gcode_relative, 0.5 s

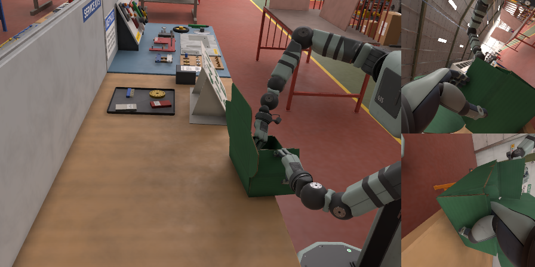R 521 -117 26, 45 -1 -89, -4 100 -3, 3, tips 12 28 104, 18 43 105, 6 45 104, -10 46 101. L 484 141 122, 19 -71 -68, -4 69 -73, 70, tips 13 2 104, 18 -80 106, 3 -81 105, -10 -82 102. Base. Camera 830 1033 747, -8 -87 -49, -100 5 7

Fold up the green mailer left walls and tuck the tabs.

T1 G91 G1 X0.0 Y0.0 Z0.0 A0.0 B0.0 C0.0 S0.0
T1 M100 (thumb) 1.1 1.1 0.1
T1 M100 (index) -0.1 -1.1 -0.4
T2 G91 G1 X5.4 Y-35.2 Z-27.0 A0.0 B0.3 C0.3 S70.9
T2 M100 (index) 0.1 -1.0 -0.8
